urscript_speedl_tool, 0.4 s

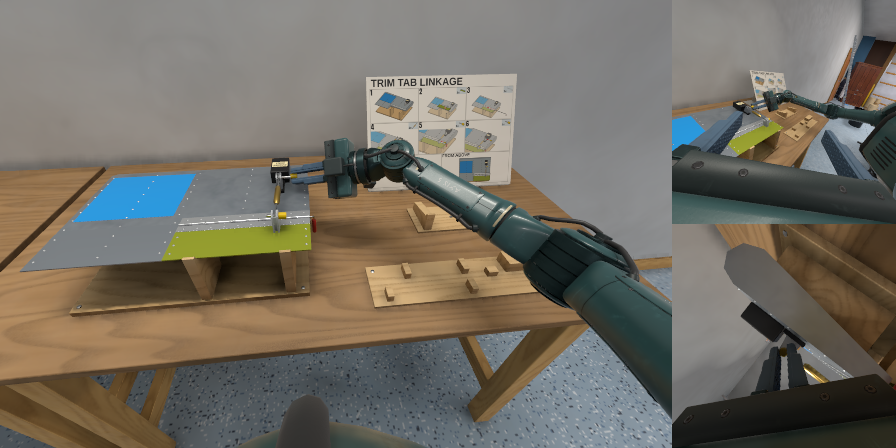R -79 304 521, -93 28 23, 8 77 -63, 10. L -320 132 156, 76 7 64, 64 -1 -76, 110. Base. Head -5 40. Camera 447, 0 64 77, 100 0 0

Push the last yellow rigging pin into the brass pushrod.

speedl(in_tool([-0.010, -0.002, 0.022, 0.00, 0.00, 0.00]), a=5) # right
rq_move(254) # right
speedl(in_tool([0.000, 0.000, 0.000, 0.00, 0.00, 0.00]), a=5) # left
rq_move(0) # left
set_base([0.000, 0.000, 0.000])
set_head([0.00, 0.00])
